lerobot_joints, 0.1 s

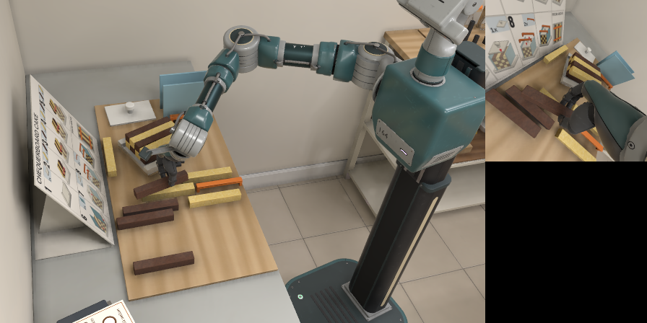R joints 86 43 -100 85 66 -99 135, 582 -269 103, 0 11 -99, -2 -99 -11, 17, tips 15 31 124, 24 63 125, 6 64 125, -11 42 56, -22 42 51. Torso joints 704. Base. Camera 975 659 1128, -41 -61 -68, -87 48 10
{"j1.pos": 86.3, "j2.pos": 42.6, "j3.pos": -100.4, "j4.pos": 85.0, "j5.pos": 66.2, "j6.pos": -98.5, "j7.pos": 134.7, "grip.pos": 18, "thumb_x.pos": 14.9, "thumb_y.pos": 31.2, "thumb_z.pos": 123.7, "index_x.pos": 23.8, "index_y.pos": 63.0, "index_z.pos": 125.2, "middle_x.pos": 5.7, "middle_y.pos": 63.8, "middle_z.pos": 124.6, "ring_x.pos": -10.5, "ring_y.pos": 42.3, "ring_z.pos": 56.3, "little_x.pos": -22.0, "little_y.pos": 41.9, "little_z.pos": 51.1, "t1.pos": 704.2, "forward.pos": 0.0, "left.pos": 0.0, "turn_left.pos": 0.0}

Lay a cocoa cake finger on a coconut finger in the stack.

{"j1.pos": 87.6, "j2.pos": 51.2, "j3.pos": -100.7, "j4.pos": 90.5, "j5.pos": 64.2, "j6.pos": -96.8, "j7.pos": 128.2, "grip.pos": 2, "thumb_x.pos": 15.4, "thumb_y.pos": 38.2, "thumb_z.pos": 121.8, "index_x.pos": 23.2, "index_y.pos": 58.6, "index_z.pos": 124.1, "middle_x.pos": 5.6, "middle_y.pos": 60.6, "middle_z.pos": 123.3, "ring_x.pos": -10.7, "ring_y.pos": 42.5, "ring_z.pos": 56.1, "little_x.pos": -21.6, "little_y.pos": 41.9, "little_z.pos": 51.0, "t1.pos": 706.5, "forward.pos": 0.1, "left.pos": 0.0, "turn_left.pos": 0.0}
